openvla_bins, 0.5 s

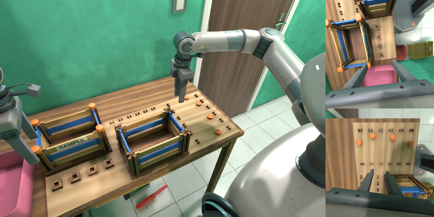R 77 -55 879, -1 74 68, 32 64 -69, 43. L -392 117 567, -1 73 68, 46 60 -65, 90. Camera 713, 1 -73 -68

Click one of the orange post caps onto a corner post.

189 127 200 128 140 138 85 128 128 128 128 128 128 180
